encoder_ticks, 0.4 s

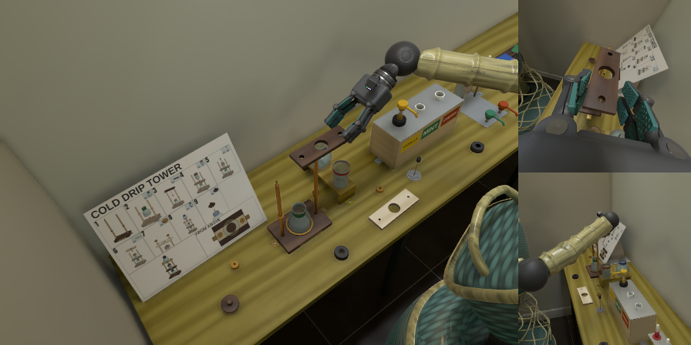R joints 109 51 87 107 152 60 -57, 650 -31 1101, -21 83 -52, 97 24 0, 55. Torso joints 481. Camera -29 366 1885, 62 -14 -77, -35 -93 -10
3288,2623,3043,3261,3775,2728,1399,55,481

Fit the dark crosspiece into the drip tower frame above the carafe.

3300,2576,3025,3288,3765,2660,1426,45,481
